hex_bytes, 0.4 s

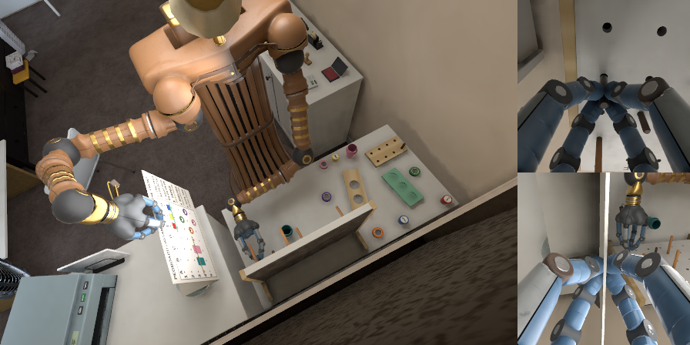R -473 790 209, 19 98 10, 93 -15 -33, 3, tips 0 -10 178, 12 0 178, 0 12 178, -11 0 178. L -206 1211 141, 44 -2 -90, 60 75 28, 8, tips 0 14 179, 13 0 179, 0 -14 179, -14 1 179. Base. Camera 2141, -15 90 41, 99 17 0

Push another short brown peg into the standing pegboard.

800800800800800800FFF8008008008008008008008008008008008007FE80588A800800800FFF800800800800800800800800800800800800800800800
